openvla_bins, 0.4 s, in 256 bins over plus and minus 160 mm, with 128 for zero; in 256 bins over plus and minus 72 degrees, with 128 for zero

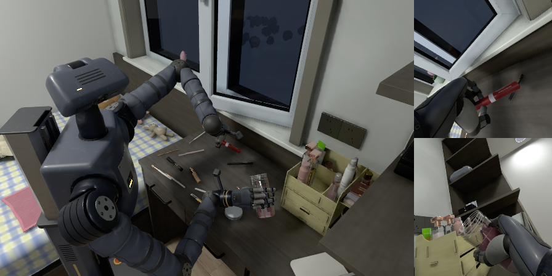R 227 196 1016, 98 -5 21, 20 -18 -96, 35, tips 15 22 125, 20 81 127, 4 63 125, -13 79 122, -28 83 109. L 61 24 1214, -7 69 72, -39 64 -66, 4, tips 17 -33 106, 18 -59 108, 7 -45 62, -10 -42 56, -22 -42 51. Base. Camera 880, 0 -82 -57

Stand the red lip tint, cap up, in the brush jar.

130 126 131 128 128 128 55 128 128 128 128 128 128 128 128 128 128 128 127 128 128 128 175 113 55 146 159 168 0 128 128 128 128 128 128 128 128 128 128 128 128 128 128 128 128 128 128
